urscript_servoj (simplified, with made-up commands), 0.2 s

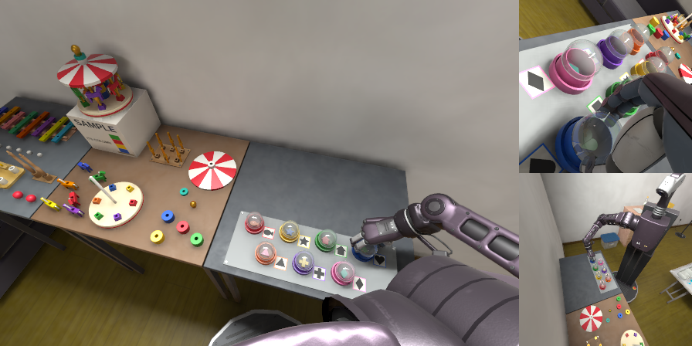R joints -46 59 16 99 104 -57 -93, 226 -365 44, 1 0 -100, 34 94 0, 40, tips 11 11 104, 20 63 105, 6 63 105, -9 36 47, -18 36 43. Torso joints 719. Base. Head -20 54. Camera 116 -27 680, 55 -20 -81, -34 -94 0
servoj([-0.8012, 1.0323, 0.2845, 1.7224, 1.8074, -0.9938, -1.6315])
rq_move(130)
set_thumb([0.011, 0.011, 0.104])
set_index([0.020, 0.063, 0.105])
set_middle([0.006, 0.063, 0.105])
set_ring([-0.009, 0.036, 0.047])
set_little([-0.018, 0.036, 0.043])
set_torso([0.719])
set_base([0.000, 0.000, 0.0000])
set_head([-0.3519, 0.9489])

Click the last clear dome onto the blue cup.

servoj([-0.7487, 1.0218, 0.2253, 1.6716, 1.8057, -0.9913, -1.6639])
rq_move(179)
set_thumb([0.016, 0.049, 0.092])
set_index([0.018, 0.046, 0.101])
set_middle([0.005, 0.045, 0.099])
set_base([0.000, 0.000, -0.0002])
set_head([-0.3496, 0.9474])
